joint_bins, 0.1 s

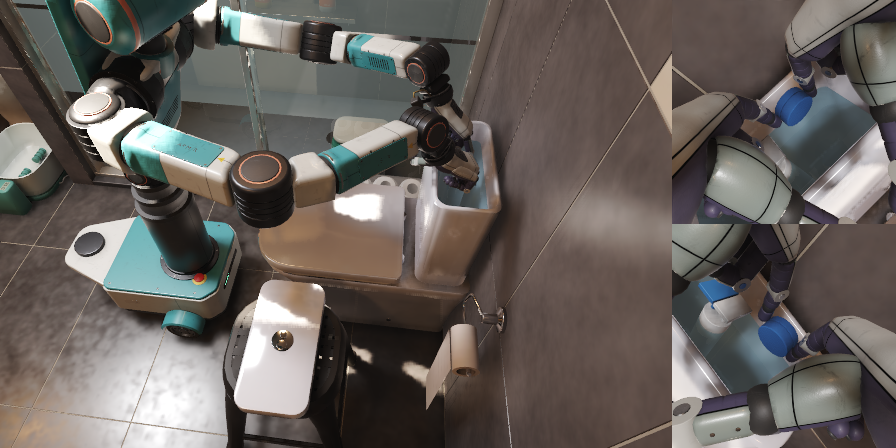R joints 106 25 -92 67 75 -57 28, 767 -83 763, -3 -3 -100, 95 32 -3, 65, tips 87 -15 94, 19 100 120, 5 29 74, -8 26 68, -19 29 65. L joints 91 14 -59 61 56 -75 30, 756 13 768, -13 -12 -98, -97 23 10, 75, tips 51 20 113, 24 -109 116, 5 -29 74, -8 -26 69, -19 -29 66. Torso joints 167. Camera 594 -781 1508, -7 60 -79, 99 12 1

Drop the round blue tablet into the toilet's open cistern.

127 128 128 128 127 129 128 183 128 128 128 128 128 128 128 128 128 128 128 128 128 128 128 127 128 128 128 127 129 128 205 128 128 128 128 128 128 128 128 128 128 128 128 128 128 128 128
